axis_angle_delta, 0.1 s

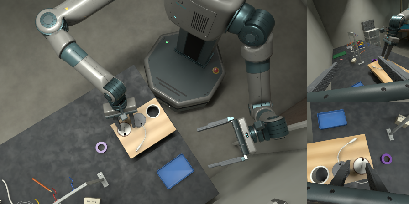R 619 -3 128, 28 29 -92, 71 -70 0, 50. L 537 317 310, 73 -65 -21, -68 -72 -11, 128. Base. Camera 693 194 1365, -18 -12 -98, -54 84 -1

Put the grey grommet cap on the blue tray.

right position: -3.0 1.4 1.7; rotation: 0.08 -0.05 1.00 11.1; gripper: 5.7
left position: 0.0 0.0 0.0; rotation: 0.93 -0.34 -0.10 0.1
base: 0.0 0.0 0.0
